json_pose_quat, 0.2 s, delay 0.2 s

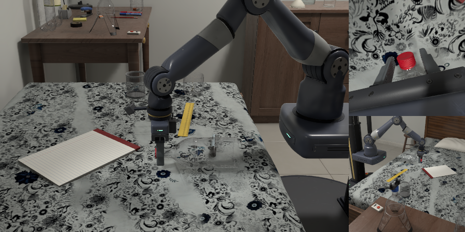R 577 212 36, 0 0 -100, 4 -100 0, 54. Camera 548 1234 591, -1 -92 -39, -100 1 0
{"arm": {"position": [0.577, 0.212, 0.036], "rotation": [0.001, -1.000, -0.018, 0.000], "gripper": 0.054}}

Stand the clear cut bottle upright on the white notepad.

{"arm": {"position": [0.578, 0.212, 0.036], "rotation": [0.001, -1.000, -0.022, 0.001], "gripper": 0.022}}
